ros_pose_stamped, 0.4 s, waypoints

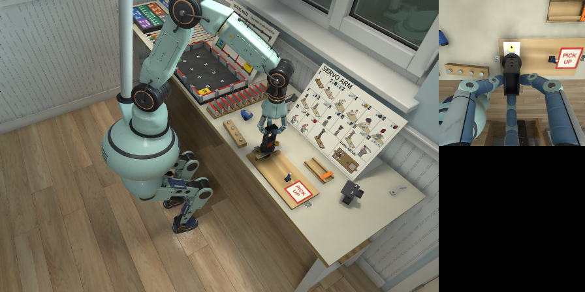R 331 -304 926, 1 1 -100, -41 -91 -1, 28, tips 0 -23 146, 20 11 146, -19 10 146. Base. Camera -191 -950 1734, 29 60 -75, 91 -41 2
pose: {position: {x: 0.3309, y: -0.3041, z: 0.9262}, orientation: {x: -0.978, y: 0.207, z: -0.006, w: 0.004}}
gripper: {position: 0.0284}
thumb: {thumb_x: 0.0000, thumb_y: -0.0227, thumb_z: 0.1457}
index: {index_x: 0.0198, index_y: 0.0108, index_z: 0.1459}
middle: {middle_x: -0.0189, middle_y: 0.0101, middle_z: 0.1460}
base: {forward: 0.0000, left: 0.0000, turn_left: 0.000}

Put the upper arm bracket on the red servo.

pose: {position: {x: 0.3309, y: -0.3041, z: 0.9272}, orientation: {x: -0.978, y: 0.207, z: -0.007, w: 0.004}}
gripper: {position: 0.0447}
thumb: {thumb_x: 0.0000, thumb_y: -0.0315, thumb_z: 0.1459}
index: {index_x: 0.0264, index_y: 0.0144, index_z: 0.1461}
middle: {middle_x: -0.0266, middle_y: 0.0146, middle_z: 0.1463}
base: {forward: 0.0000, left: -0.0001, turn_left: 0.000}
